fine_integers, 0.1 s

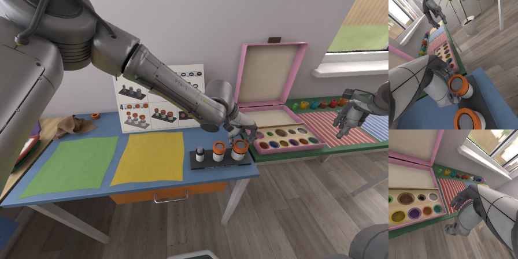R 442 -581 907, 0 0 -100, 71 -71 0, 50, tips 13 17 134, 25 84 135, 7 84 135, -11 44 71. L 483 -240 842, 0 0 -100, -9 100 0, 46, tips 14 -19 134, 26 -83 136, 6 -79 135, -11 -46 60. Base. Head -8 42. Camera 137 -15 1250, 73 -10 -67, -14 -99 0
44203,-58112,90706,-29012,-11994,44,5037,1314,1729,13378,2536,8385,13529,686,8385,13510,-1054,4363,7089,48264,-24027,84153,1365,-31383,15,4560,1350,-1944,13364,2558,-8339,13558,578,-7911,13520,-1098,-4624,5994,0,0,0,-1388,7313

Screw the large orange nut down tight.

44189,-58125,90704,-29014,-11995,40,5069,1335,1663,13379,2537,8382,13532,752,8428,13527,-1051,4362,7061,47878,-24003,84093,-1126,-31403,17,2838,1340,-6288,11772,2308,-5531,12831,616,-5764,12725,-1095,-4611,6022,-1,0,2,-1364,7296
